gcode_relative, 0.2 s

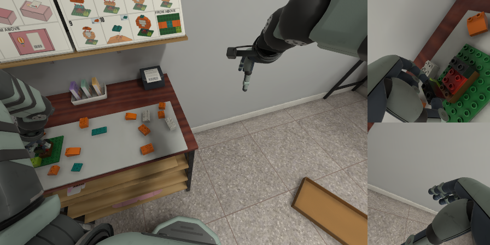R 550 -115 1104, 0 0 -100, 100 0 0, 81, tips 13 -10 103, 18 89 104, 3 90 105, -11 90 102. L 328 591 867, -1 1 -100, 36 -93 -1, 16, tips 14 -19 91, 14 -58 92, 5 -38 53, -9 -36 47. Base. Camera 128 12 1398, 60 8 -79, 14 -99 0

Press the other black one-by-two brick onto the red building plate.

T2 G91 G1 X-4.2 Y4.9 Z-9.2 A0.2 B0.0 C3.4 S1.0
